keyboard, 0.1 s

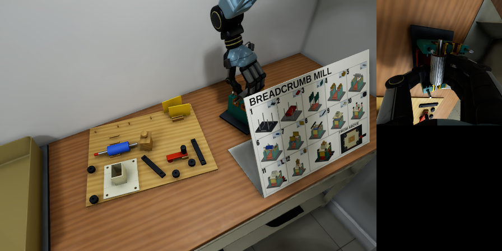R 182 543 650, 28 91 -31, 65 -42 -64, 34, tips 0 -34 176, 30 25 178, 0 23 179, -30 22 178. Base. Camera 653, -6 74 67, 100 8 0

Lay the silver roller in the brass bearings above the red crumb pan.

> z13 thumb 0 -3 0 index 0 3 0 middle 0 5 0 ring 0 5 0
